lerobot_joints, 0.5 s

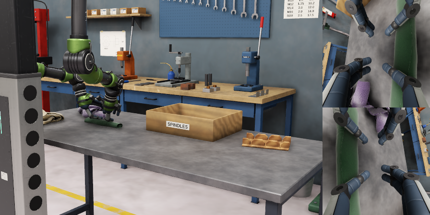R joints -18 -12 89 19 -71 -3, 441 -41 47, 63 41 -66, 73 -2 69, 25, tips 0 -23 146, 12 19 146, -12 19 147. L joints -15 -11 88 19 -73 -8, 444 49 46, 61 -44 -66, -73 1 -69, 25, tips 0 22 146, 12 -19 147, -12 -19 147. Torso joints 839. Base. Camera -1076 -1496 458, 79 59 -17, 60 -80 0
{"right_j1.pos": -17.8, "right_j2.pos": -11.8, "right_j3.pos": 88.9, "right_j4.pos": 18.6, "right_j5.pos": -71.1, "right_j6.pos": -2.8, "right_grip.pos": 20, "right_thumb_x.pos": 0.0, "right_thumb_y.pos": -22.8, "right_thumb_z.pos": 146.2, "right_index_x.pos": 11.5, "right_index_y.pos": 19.4, "right_index_z.pos": 146.4, "right_middle_x.pos": -11.5, "right_middle_y.pos": 19.3, "right_middle_z.pos": 146.6, "left_j1.pos": -15.3, "left_j2.pos": -11.3, "left_j3.pos": 88.3, "left_j4.pos": 19.1, "left_j5.pos": -72.6, "left_j6.pos": -7.7, "left_grip.pos": 19, "left_thumb_x.pos": 0.0, "left_thumb_y.pos": 22.4, "left_thumb_z.pos": 146.2, "left_index_x.pos": 11.5, "left_index_y.pos": -19.2, "left_index_z.pos": 146.8, "left_middle_x.pos": -11.5, "left_middle_y.pos": -19.3, "left_middle_z.pos": 146.7, "t1.pos": 839.0, "forward.pos": 0.0, "left.pos": 0.0, "turn_left.pos": 0.0}

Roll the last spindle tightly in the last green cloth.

{"right_j1.pos": -19.7, "right_j2.pos": -16.4, "right_j3.pos": 96.2, "right_j4.pos": 18.0, "right_j5.pos": -72.5, "right_j6.pos": -0.4, "right_grip.pos": 19, "right_thumb_x.pos": 0.0, "right_thumb_y.pos": -21.8, "right_thumb_z.pos": 145.2, "right_index_x.pos": 11.5, "right_index_y.pos": 19.7, "right_index_z.pos": 146.5, "right_middle_x.pos": -11.5, "right_middle_y.pos": 19.6, "right_middle_z.pos": 147.0, "left_j1.pos": -16.6, "left_j2.pos": -16.1, "left_j3.pos": 95.9, "left_j4.pos": 18.7, "left_j5.pos": -74.2, "left_j6.pos": -5.7, "left_grip.pos": 19, "left_thumb_x.pos": 0.0, "left_thumb_y.pos": 21.1, "left_thumb_z.pos": 145.6, "left_index_x.pos": 11.5, "left_index_y.pos": -19.5, "left_index_z.pos": 146.9, "left_middle_x.pos": -11.5, "left_middle_y.pos": -19.5, "left_middle_z.pos": 147.0, "t1.pos": 839.1, "forward.pos": 0.1, "left.pos": 0.1, "turn_left.pos": 0.0}
